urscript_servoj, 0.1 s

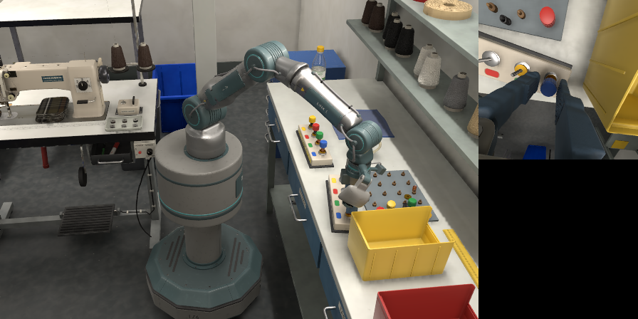R joints 38 41 71 0 67 136, 548 -411 79, -1 0 -100, 10 -100 0, 33. Torso joints 14. Camera 357 -1580 1025, -10 82 -56, 99 12 0
servoj([0.6688, 0.7225, 1.2463, -0.0061, 1.1721, 2.3774])
rq_move(161)
set_torso([0.014])

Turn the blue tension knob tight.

servoj([0.6583, 0.7333, 1.2249, -0.0066, 1.1807, 1.8667])
